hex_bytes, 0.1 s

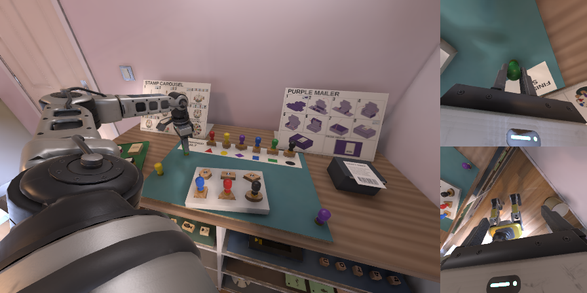R 303 46 -42, 0 100 0, 64 0 -76, 110. L -157 383 540, 0 100 0, -50 0 87, 25. Base. Head 50 35. Camera 440, 0 57 82, 100 0 0

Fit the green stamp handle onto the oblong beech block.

8008008008008008000007DD7A27267FF7FB629FF5800800800800800
